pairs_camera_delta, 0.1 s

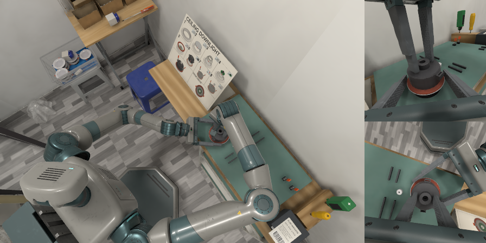R 186 45 1075, 6 33 94, -69 -66 28, 46. L 183 62 1121, 96 12 24, -3 94 -33, 104. Base. Camera 1141, -6 -33 -94

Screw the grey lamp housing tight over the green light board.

R: position x=+0 y=+1 z=+0 rotation rx=-1.6 ry=-8.7 rz=-24.4 | L: position x=+0 y=+0 z=+0 rotation rx=+0.0 ry=+0.1 rz=-0.1 grip=-3 | base forward=+0 left=+0 turn_left=+0.0
